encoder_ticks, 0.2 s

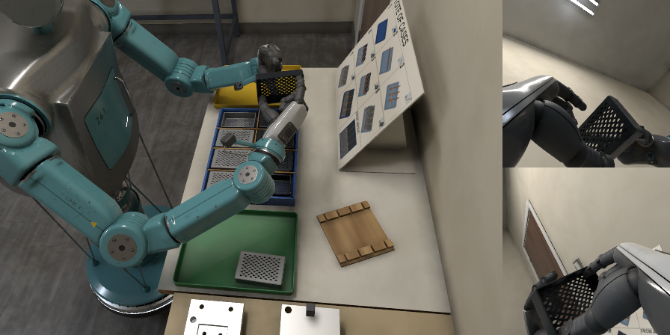R joints 55 23 -32 79 132 -40 -11, 592 -34 267, -21 98 0, 87 19 45, 50, tips 15 -2 125, 20 90 127, 5 36 74. L joints 42 3 -14 81 134 -50 -92, 576 2 268, 33 -94 4, 0 -4 -100, 52, tips 15 -2 124, 15 -93 126, 6 -44 74. Torso joints 267. Base. Camera 647 -716 826, -13 63 -76, 99 11 -8
2673,2307,1680,2949,3554,1587,1928,50,15,-2,125,20,90,127,5,36,74,2530,2083,1883,2965,3578,1481,999,52,15,-2,124,15,-93,126,6,-44,74,267,0,0,2048

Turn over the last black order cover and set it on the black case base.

2673,2307,1680,2950,3554,1588,1928,59,15,-7,123,21,96,126,5,36,73,2540,2054,1888,2928,3583,1462,972,46,15,-7,124,15,-90,126,6,-44,74,267,0,0,2048
